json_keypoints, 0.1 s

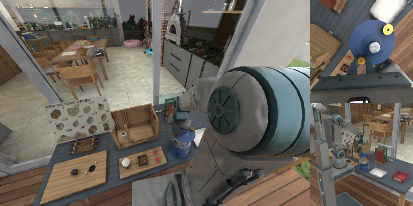R 338 -53 220, 0 0 -100, -64 -77 0, 22. Base. Camera 7 135 758, 75 -14 -65, -18 -98 0
{"arm": {"points": [338.3, -53.6, 339.7, 351.9, -36.9, 219.7, 324.7, -69.4, 219.6]}, "base": [0.0, 0.0, 0.000]}

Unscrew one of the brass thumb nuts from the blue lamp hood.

{"arm": {"points": [337.5, -53.3, 339.5, 349.2, -27.5, 219.7, 327.6, -78.4, 219.4]}, "base": [0.1, 0.0, 0.000]}
